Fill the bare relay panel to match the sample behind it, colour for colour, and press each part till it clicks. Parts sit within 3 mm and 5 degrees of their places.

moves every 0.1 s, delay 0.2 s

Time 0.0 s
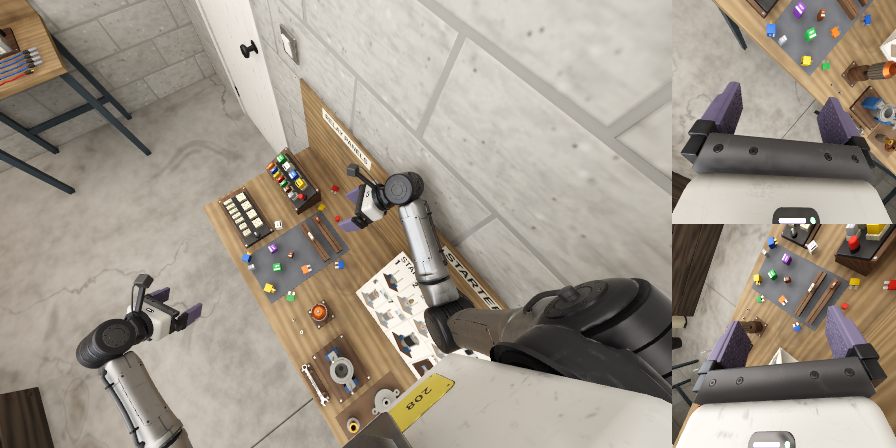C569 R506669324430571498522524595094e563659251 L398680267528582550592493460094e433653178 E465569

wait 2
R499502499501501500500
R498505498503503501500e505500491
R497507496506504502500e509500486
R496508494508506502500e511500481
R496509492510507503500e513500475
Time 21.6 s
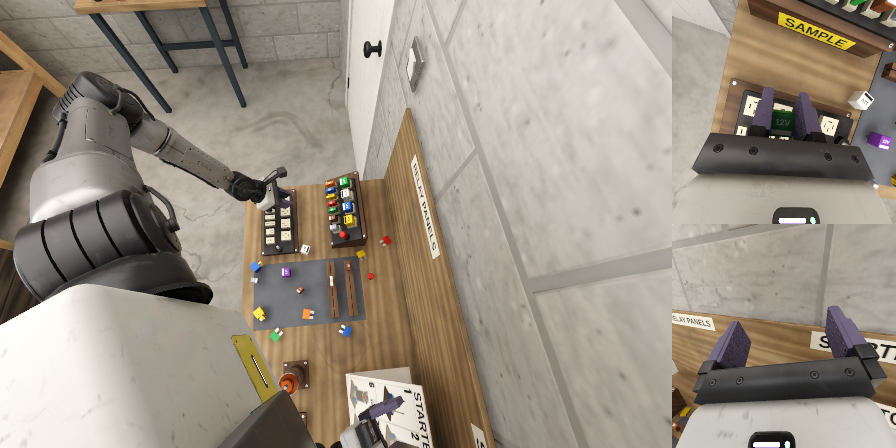C569 R527629209583462542538483409094e437623132 L455706352562577512520499402026e388598341 E556569

L501508515500506500500
L500510511500505500500
L500514506
L499513501
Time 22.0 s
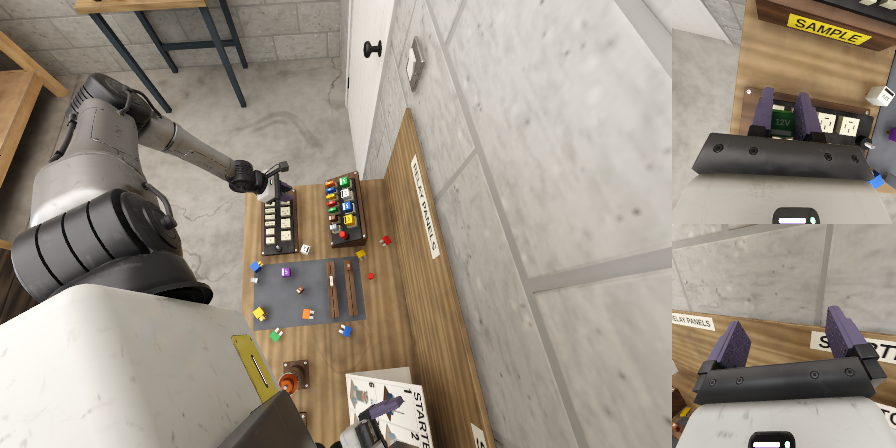C569 R527629209583462542538484409094e437623132 L455708357563577507511500401026e392599343 E556569

L500507500
hold
hold
hold
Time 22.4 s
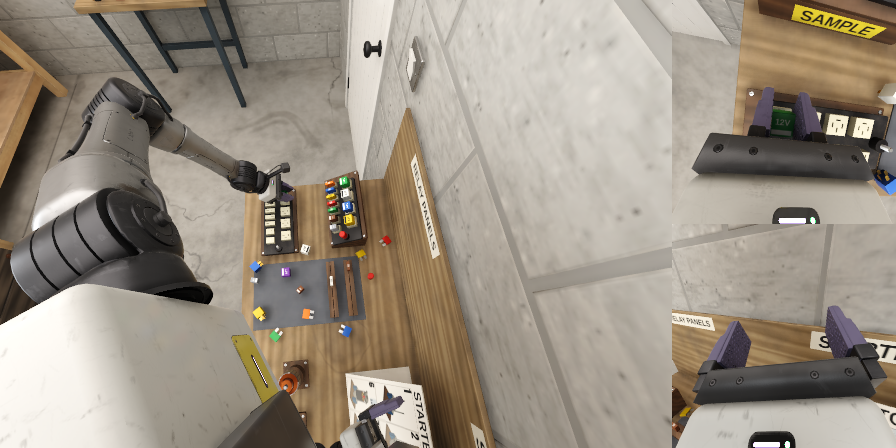C569 R527629209583462542538483409094e437623132 L455713359563577506509500400026e395603344 E556569

L500501499
L500502499
L500503499
L500504500
L500505500
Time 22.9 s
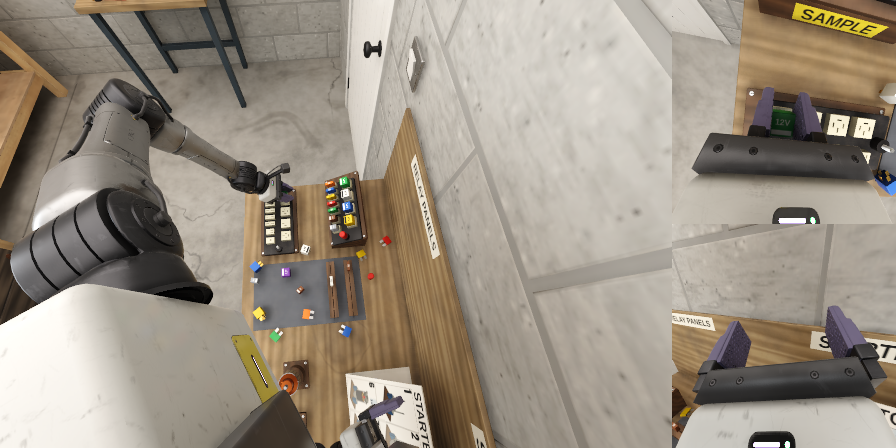C569 R527629209583462542538484409094e437623132 L455714359563577506509500400026e395603344 E556569

L500505500
hold
hold
hold
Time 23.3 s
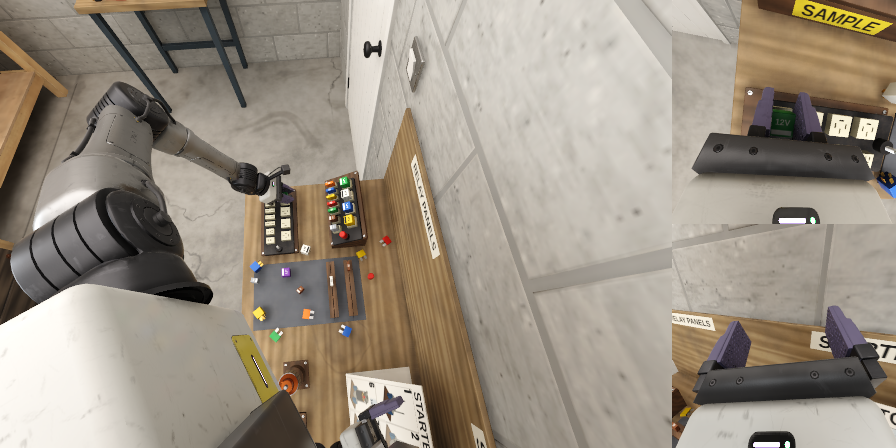C569 R527629209583462542538484409094e437623132 L455715359563577506509500400026e396604343 E556569

L500504501
L500507501
L500508501
L500509501
L500510501
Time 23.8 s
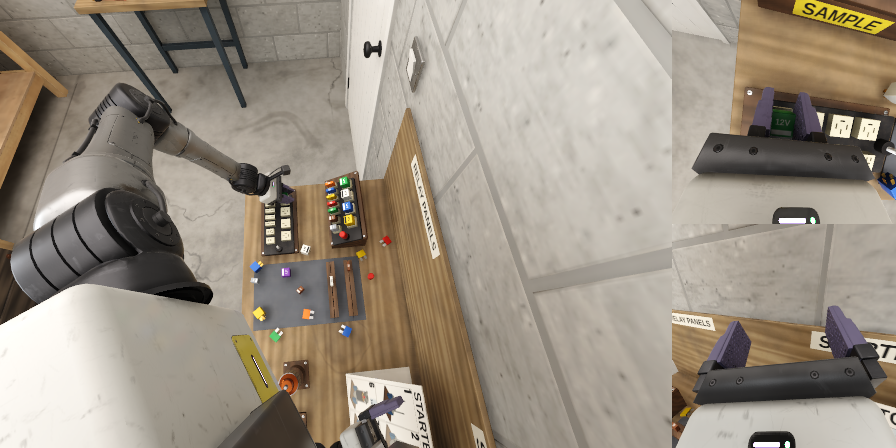C569 R527629209583462542538484409094e437623132 L455716359563577506509499400026e396605343 E556569

L500510501
hold
hold
L500505501501501500500
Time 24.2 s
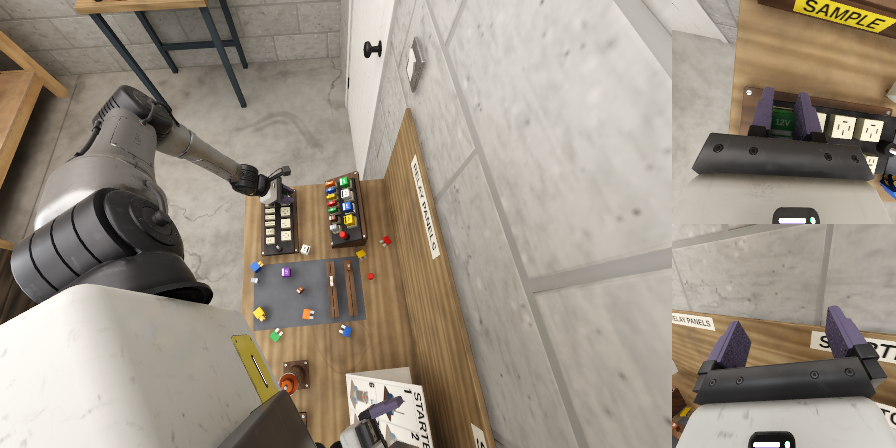C569 R527629209583462542538484409094e437623132 L455717359563577505509499400026e397606343 E556569

L500503501
L500500501
L500498501
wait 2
L500499501500500500510
L500500501500500500507
hold
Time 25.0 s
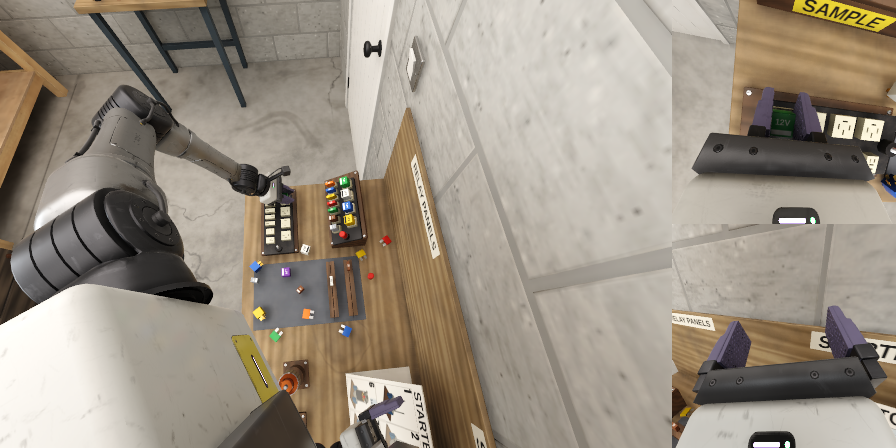C569 R527629209583462542538483409094e437623132 L455717359563577505509500400026e397606343 E556569

hold
hold
hold
hold
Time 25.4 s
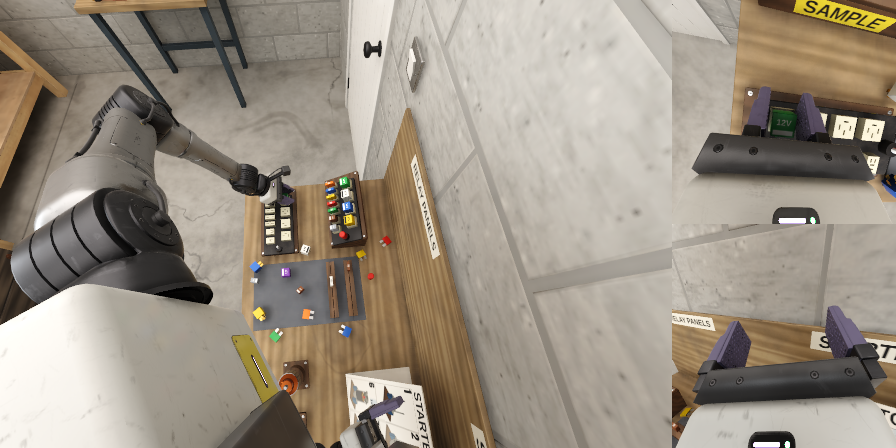C568 R533627210582462542539484409094e443621132 L459715359563577506510500400033e401604343 E556569

hold
L500487499
L501475498500499500500
L501476495500498500500
L502485490500497500500
L503490487500497500500
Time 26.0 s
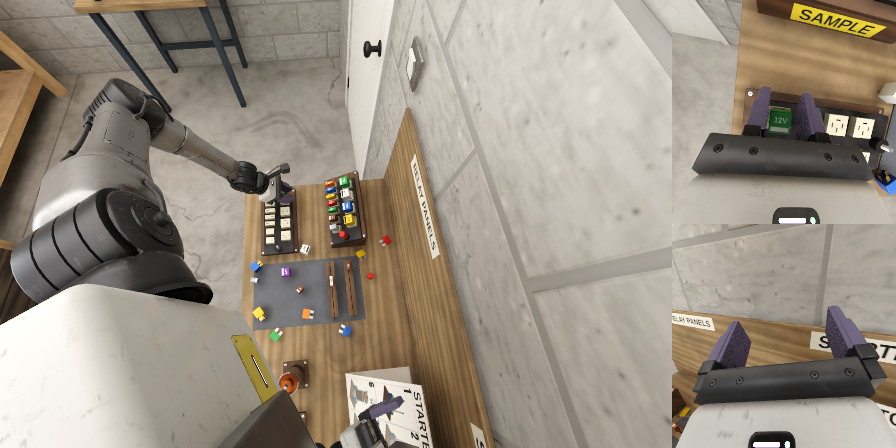C569 R527629209583462542538484409094e437623132 L455710358563577506510500400033e393600344 E556569

L502490487500497500500
L502488488500497500500
L503488487499497500494
L505490483499496500500
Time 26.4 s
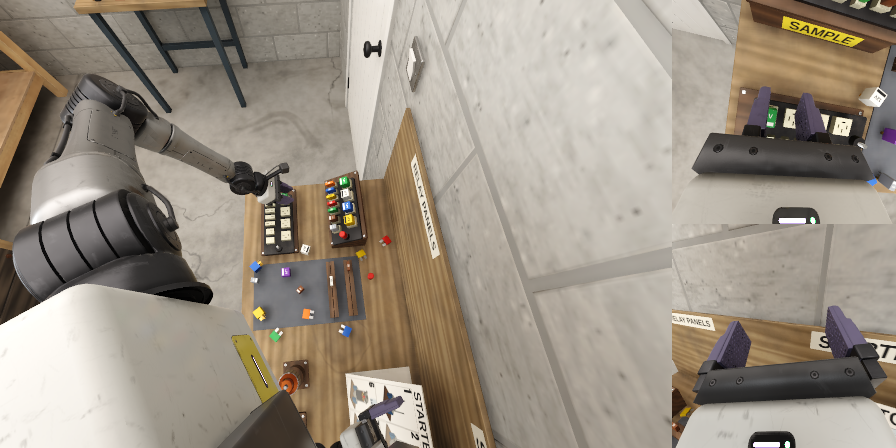C569 R527629209583462542538483409094e437623132 L456706354563577509514500401033e388599341 E556569

L506491479500495500500
L506493475500493501500
L505494474499493501500
L506494470499492501500
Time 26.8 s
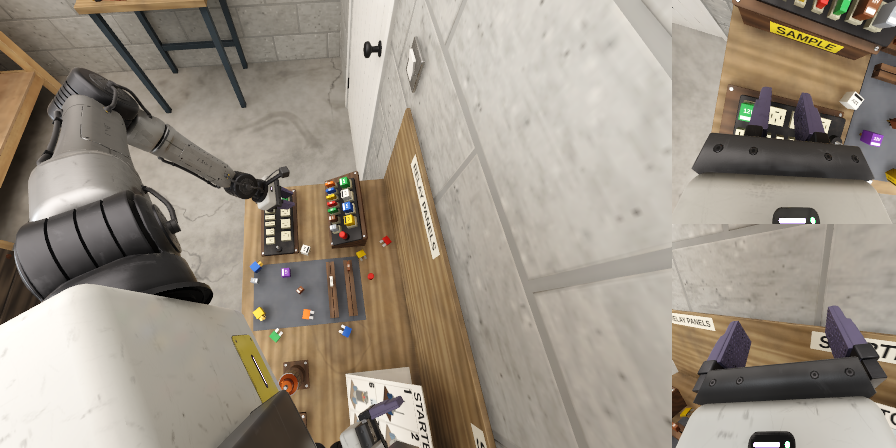C568 R533627210582462542539484409094e443621132 L462699346562577513522499402027e392593342 E556569

L509493457500488501500
L511495444500485502500
L512499438499484502500
L512503439499484502500
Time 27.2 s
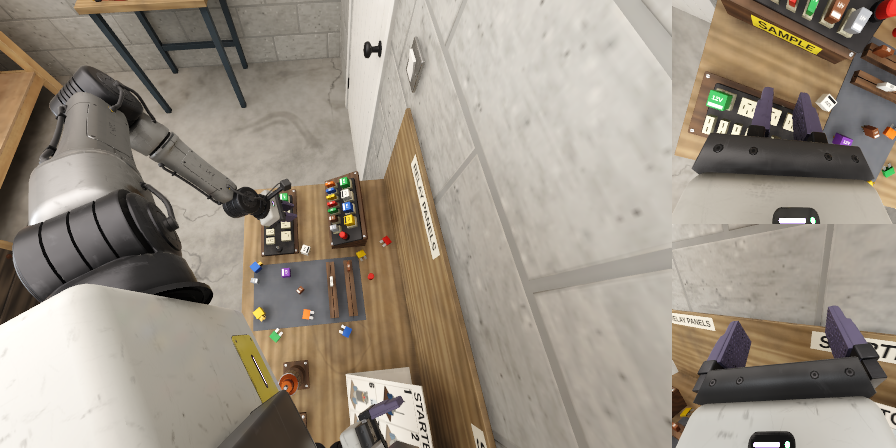C568 R533627211582462542539484409094e443621132 L465696330558579522537499407027e393598341 E556569

L512507439500484501500
L512511441500484501500
L511516445500485501500
L509520453500487501500
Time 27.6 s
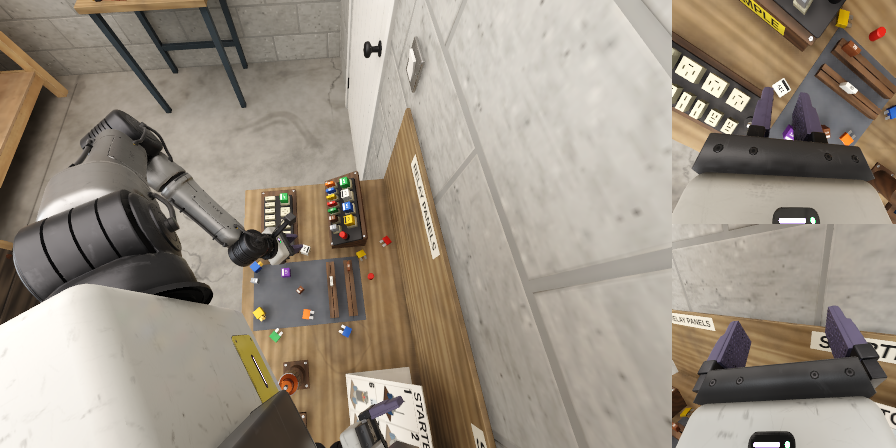C568 R533627211582462542539484409094e443621132 L471698303549580534558499418027e395620328 E556569

L507524464500490501500
L505525475500493500500
L503524487500496500500
L500519495
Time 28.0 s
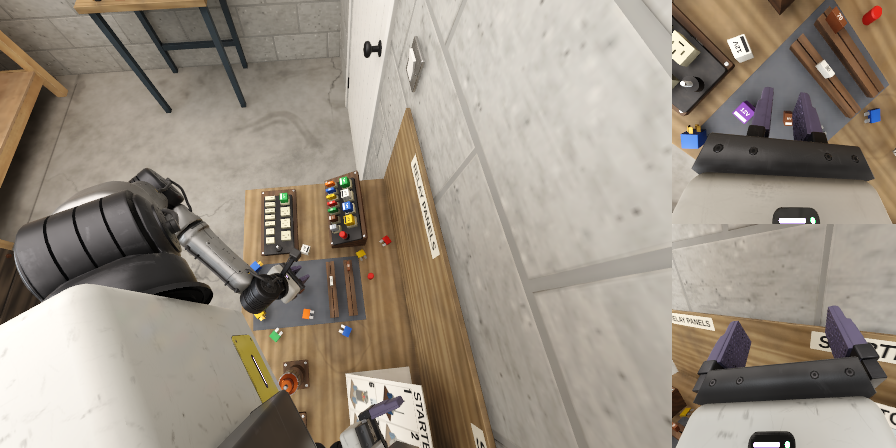C569 R527629209583462542538483409094e437623132 L470709284542581541570500429027e394639312 E556569

L500511500
L500505501
hold
hold
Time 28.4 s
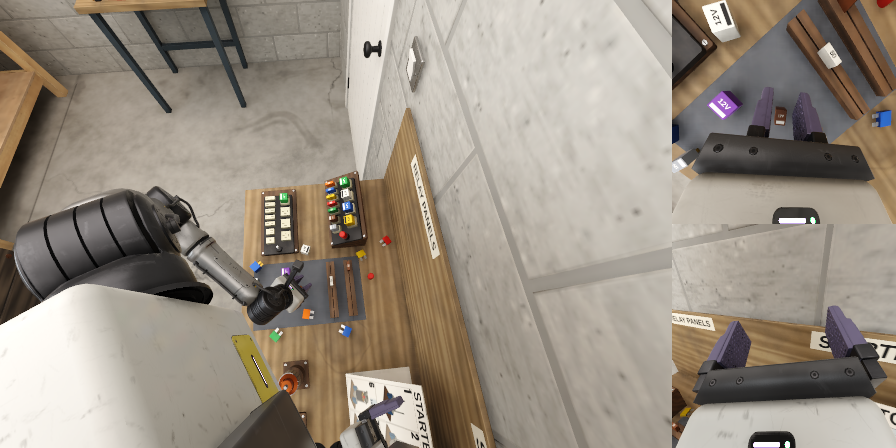C569 R527629209583462542538484409094e437623132 L470716282541581542572500431027e395641309 E556569

L500506500500499500500
L501512500
L501513500
L500511500
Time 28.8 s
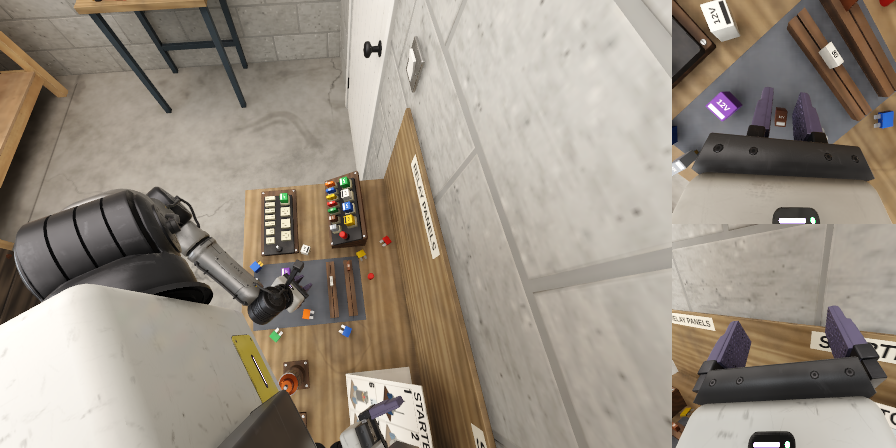C569 R527629209583462542538484409094e437623132 L470718282540581543572500431027e396642308 E556569

L500508500
L500505500
L500503500
hold
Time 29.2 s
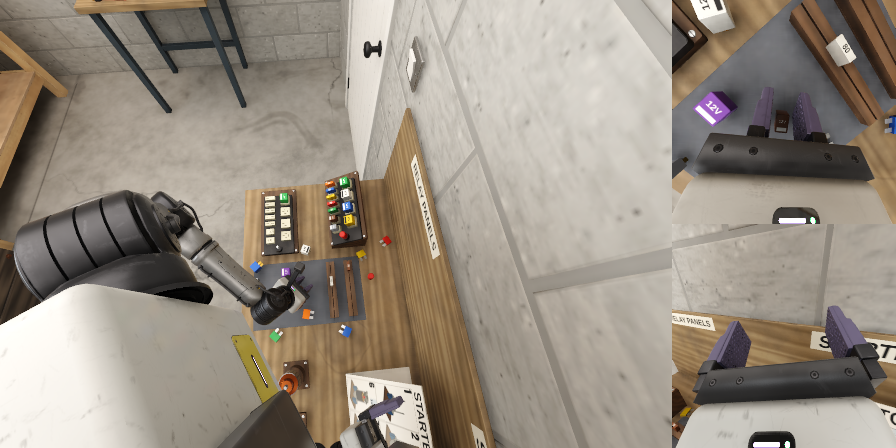C569 R527629209583462542538484409094e437623132 L471722282540581543572500431027e397643307 E556569

hold
L500500500500500500482
hold
hold
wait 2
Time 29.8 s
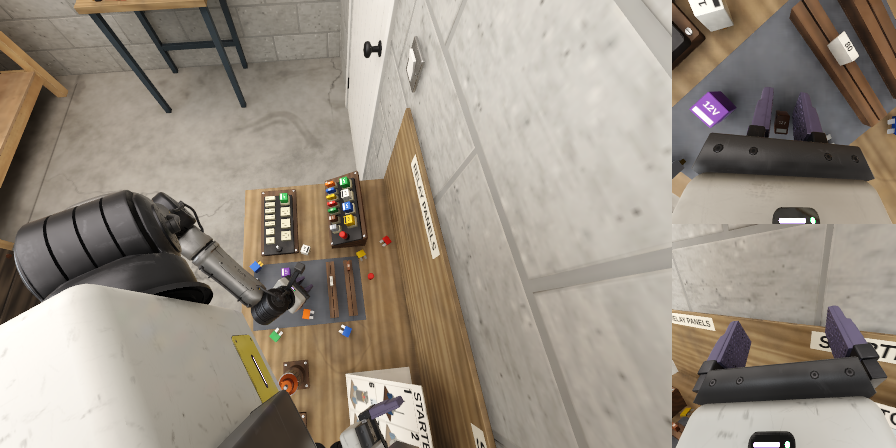C569 R527629209583462542538484409094e437623132 L471723282540581543572500431027e397643306 E556569

hold
hold
hold
L500500500500500500495
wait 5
L499487502500501500500
L497474506500502500500e494487518
